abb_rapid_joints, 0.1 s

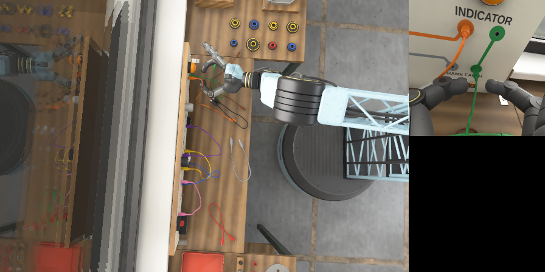R joints 4 86 -20 100 -4 -77 103, 805 -245 103, 94 -14 -31, -10 -99 13, 25, tips 0 -25 158, 30 123 159, 0 23 160, -30 125 157. Torso joints 807. Base. Camera 793 118 1467, 0 -9 -100, -100 -3 1
MoveAbsJ [4.2,85.6,-19.9,99.8,-4.0,-77.3,102.6], vmax, fine, tool0;
g_MoveTo 24.9;
Set_thumb [0.0,-25.0,157.6];
Set_index [30.3,122.6,159.0];
Set_middle [0.0,23.2,160.3];
Set_ring [-30.3,125.1,156.6];
Set_torso [806.6];
Set_base [0.0,0.0,0.0];

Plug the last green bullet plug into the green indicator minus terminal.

MoveAbsJ [3.0,80.8,-20.6,103.3,-6.8,-67.0,103.6], vmax, fine, tool0;
g_MoveTo 25.3;
Set_thumb [0.0,-25.0,157.8];
Set_index [30.3,124.8,156.8];
Set_middle [0.0,23.7,159.6];
Set_ring [-30.3,124.4,157.0];
Set_base [0.3,0.0,0.0];
